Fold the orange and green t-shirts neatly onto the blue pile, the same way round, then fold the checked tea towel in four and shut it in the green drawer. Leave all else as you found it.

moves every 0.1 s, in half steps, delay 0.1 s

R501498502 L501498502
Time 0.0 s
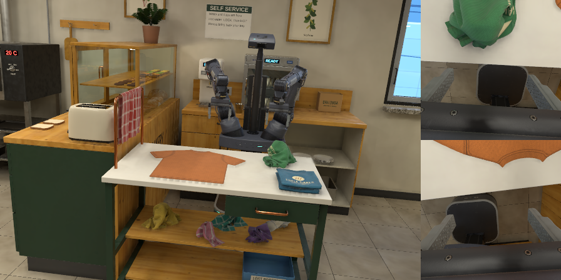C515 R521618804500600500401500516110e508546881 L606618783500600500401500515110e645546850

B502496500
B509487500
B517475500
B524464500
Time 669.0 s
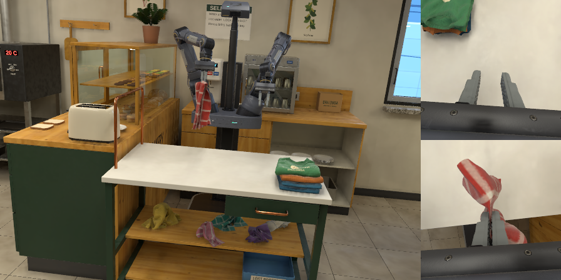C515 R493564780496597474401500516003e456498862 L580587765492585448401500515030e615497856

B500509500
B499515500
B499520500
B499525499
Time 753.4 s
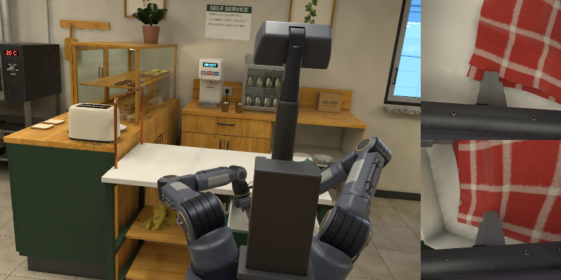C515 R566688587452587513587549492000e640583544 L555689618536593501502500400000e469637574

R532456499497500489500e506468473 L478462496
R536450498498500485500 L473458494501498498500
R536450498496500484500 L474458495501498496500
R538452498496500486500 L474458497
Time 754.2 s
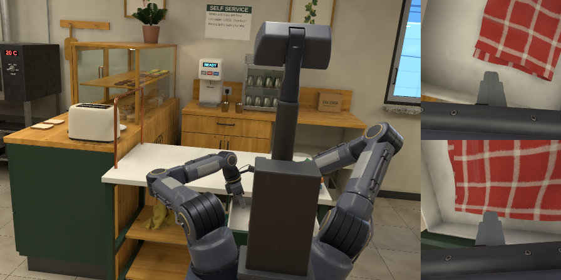C515 R581669586469595508594532489000e639569532 L545673617539592502504500400000e460631571

R535454500496500486500 L476460495501498496500
R521472498 L487478496
L494492498
hold
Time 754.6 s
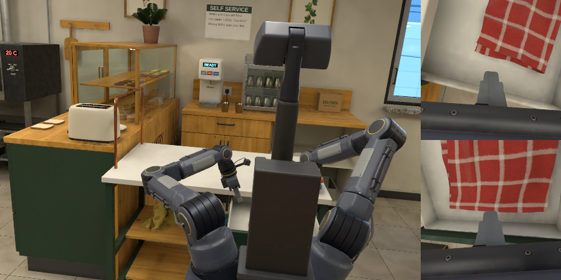C515 R587661586476597507596525488000e638564527 L541666616541591503505500400000e455628569

hold
hold
hold
L502500499
hold
L501500498
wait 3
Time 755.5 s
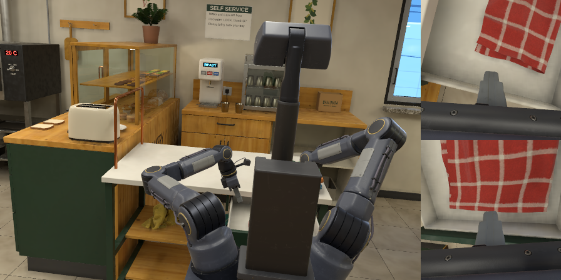C515 R587662586476597507596524488000e638564527 L541667616541591502505500400000e456628569

R511500468505500491500 L470482489501492498510
R520500437509502484500 L440466483501484498515
R523496421511502482500 L425456478501482496500e440486456
R524498424509502484500e492478462 L427458479501482496523e444490455
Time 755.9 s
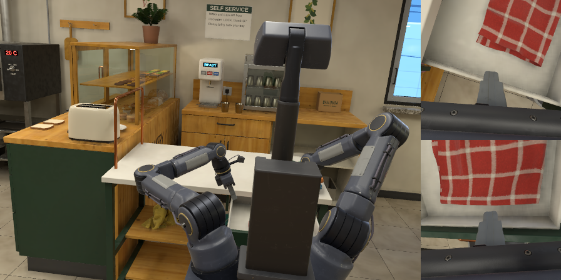C515 R589662578484598511598518488000e636559522 L533662614541591506513501401000e450626565

R524500424509502484500e487466444 L428460481499482496500e447488452
R523500426509502484500 L430460482501482498508e451484453
R522498425509502482500 L429460480501482498500
R523500428509502482500 L427458479501480496510
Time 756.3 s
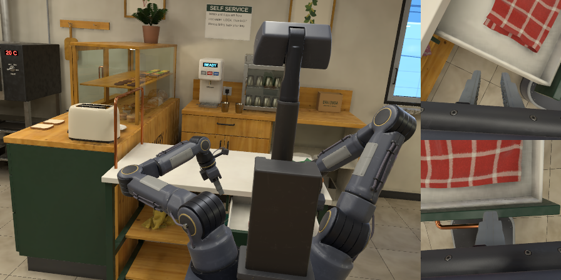C515 R595662559498598519599504488000e631549505 L515652610543590513528501404030e435622551

R519516447509502490500 L429466478501476496500e456488442
R513532468509502496500 L430474476501472496510e456496435
R510540478509500498500 L428476475501468496500e458492430
R507538481509500498500 L432478476501470496503e464488431
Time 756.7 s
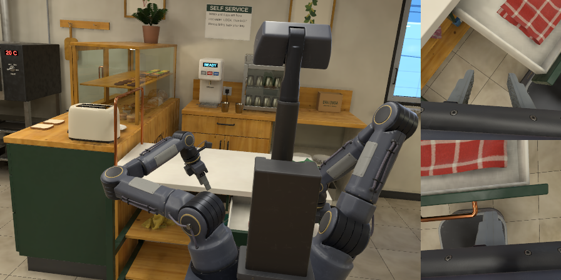C515 R598666551504597525599500487000e630548502 L501647606542588522545500411050e427620541

R505536489506500500500 L450484479501478498500e475494449
R504536499504500499500 L467488484501484498504
R502536507504500499500 L479492488501488498500
R502534507506500500500 L477492487502488501503
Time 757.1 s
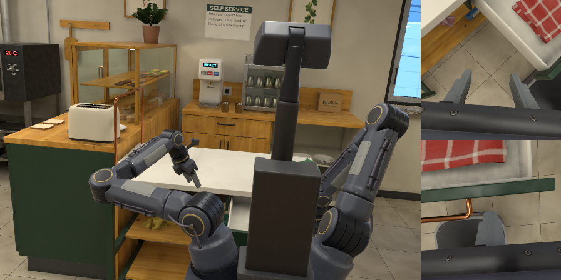C515 R598676550504596529599500487000e628551514 L490643602540587529560500420057e420619527

R503534505 L477490485502488501500
R501532504504500499500 L479490486501490498500
R501520504 L488494492501494498500
L497498497500498500500
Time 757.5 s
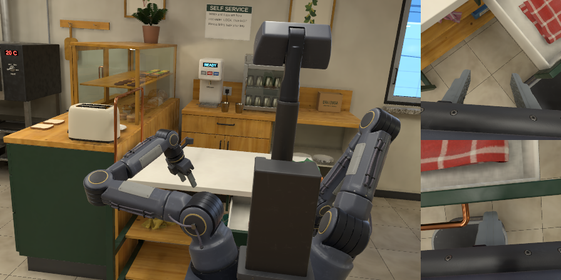C515 R598682552505595532599500487000e630557523 L485642600538586533565500424060e419618522

hold
hold
R503500505502500501500
R502500513504500501500
R502500515504500499500
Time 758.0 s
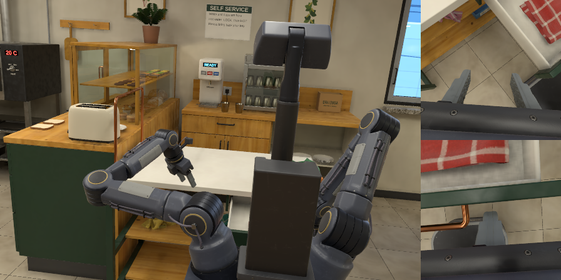C515 R599682552504594533599500487000e630557524 L485642600538587533565500424060e419618522

R502500515
R502502515502500501500
R503502518504500501500
R506500537506500500500
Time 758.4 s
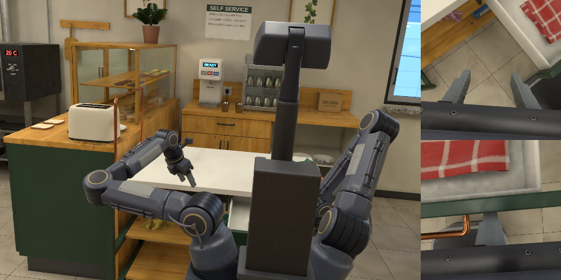C515 R599683555505594534599500487000e630558525 L485642600538587533565500424060e419618522

R509500555509500498500
R509502561511500497500
R510502559513500498500
R509502561513500499500e499514518
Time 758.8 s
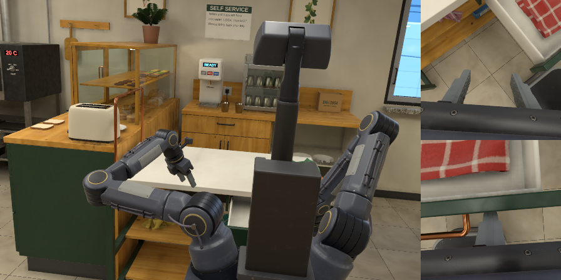C515 R600683563505592538599500487000e631559527 L485642600538587533565500424060e419618522

R509502561511502499500e497514518
R510502559511502499500e501516519
R510502559511500499500e505518520
R510502559511500497500
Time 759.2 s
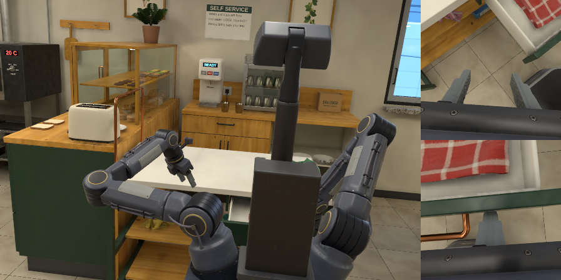C515 R601683574506589544599500487000e631562530 L485642600538587533565500424060e419618522

R510502559511500497500
R510502559511502499500
R510500559511502499500
R511500557511500499500
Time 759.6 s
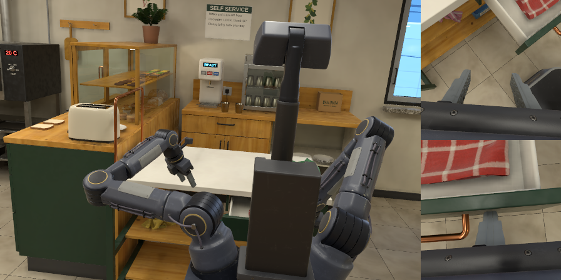C515 R603683585506586550599500487000e632565533 L485642600538587533565500424060e419618522

R511502557511500499500
R511502555509500498500
R510502553509502498500
R511502555509502498500
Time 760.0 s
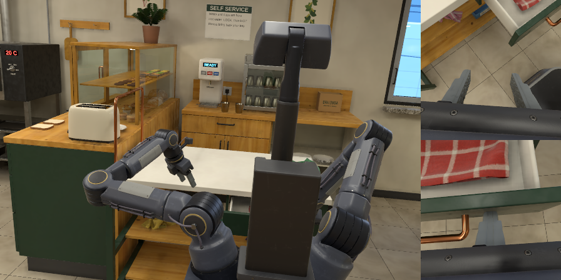C515 R604684595507583555599500488000e633569537 L485642600538587533565500424060e419618522

R511502555509500498500e494518519
R511502555509500498500e493518519
R510502553509502498500
R510502553509502498500
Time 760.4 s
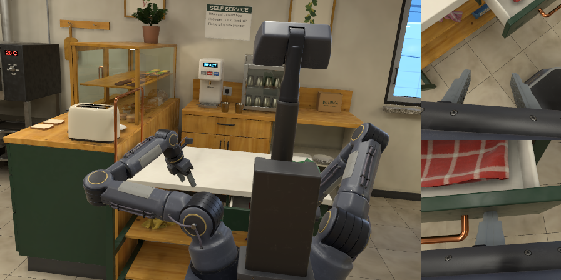C515 R605684606507580560599500487000e632573541 L485642600538587533565500424060e419618522

R512502553509500498500
R511502555509500498500
R512502553509502498500
R512502553509502498500
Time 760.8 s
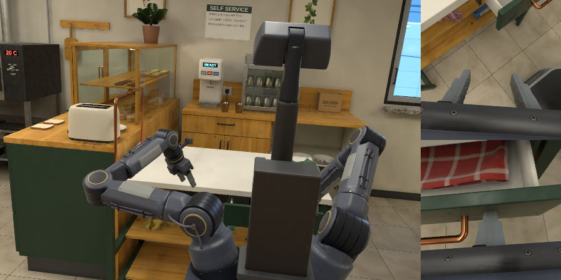C515 R606684615508577563599500488000e632576543 L485642600538587533565500424060e419618522

R512502553509500498500
R512502553509500498500e493522519
R512502553509502498500
R511502543507502498500
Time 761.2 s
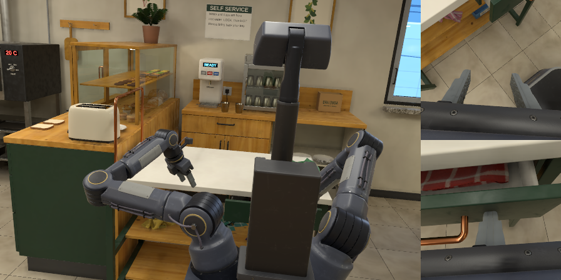C515 R608685626508573568599500488000e631581547 L485642600538587533565500424060e419618522

R510502532
R507502525
R507502525
R507502525504500499500
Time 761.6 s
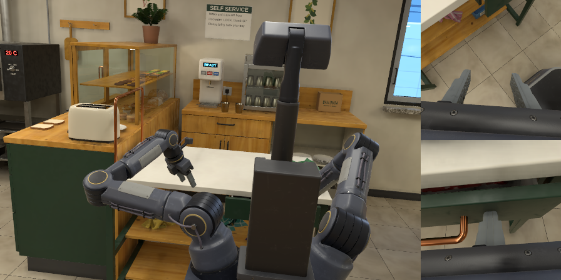C515 R609685631509572569599500487000e630582549 L485642600538587533565500424060e419618522

R507502525
R508502523
R507500519
R506500516
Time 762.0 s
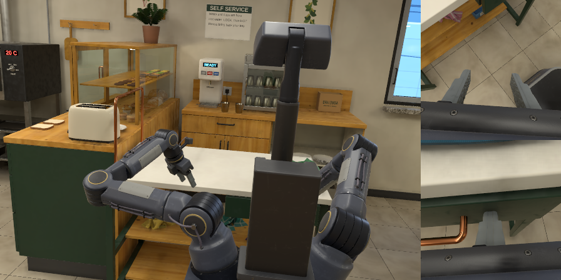C515 R609685635509571570599500488000e630584550 L485642600538587533565500424060e419618522

R506500516
R506500516
R507500512
R506500508
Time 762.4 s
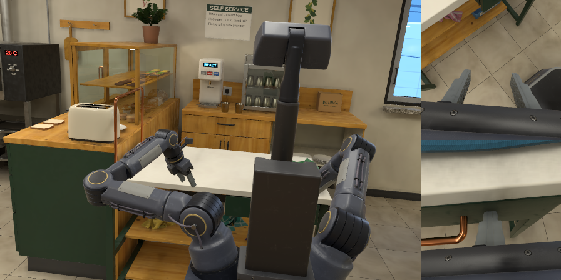C515 R609685637509571570599500488000e628584551 L485642600538587533565500424060e419618522

hold
hold
R504490493500502500500
R502482478498502499500 L502498499500500500503
R496476463496500501500
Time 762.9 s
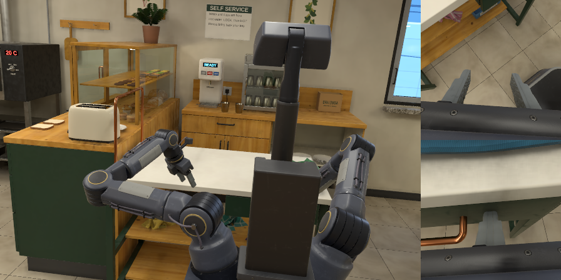C515 R610684637509571570599500487000e628584550 L485642600538587533565500424060e419618522

R497474462496500501500 L501498496500500500505
R497476462496500501500e492464479
R497476460494500500510 L501498498500500500503
R499468452491500502500
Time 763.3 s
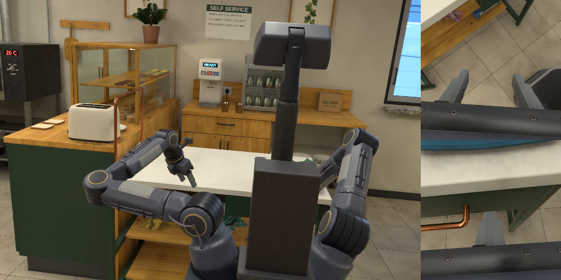C515 R609679630509573568599500487000e628576546 L485642600538587532565500424065e419618522

R501460444489500501520
R505458441487500502500
R503458440485500502521 L501498498502500501505
R503456438485500502500
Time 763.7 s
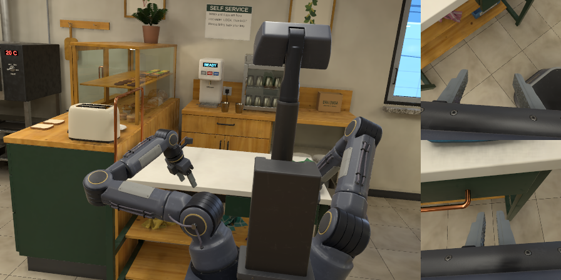C515 R609672618508578562599500487020e625565537 L485642600538587532565500424068e419618522

R503456438487500502510
R505458439487500502500
R505458439485500500513 L502498499500500500504
R505454441485500500500
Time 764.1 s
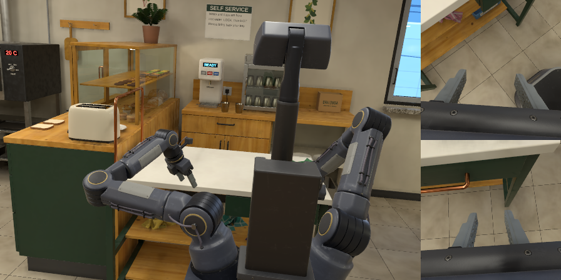C515 R609662605507584553599500487040e625555524 L485642600538586533565500424073e418618522

R506450441487500502514
R508448444487500502500
R510446445487500501513 L501498498500500500503
R510448445487500501500
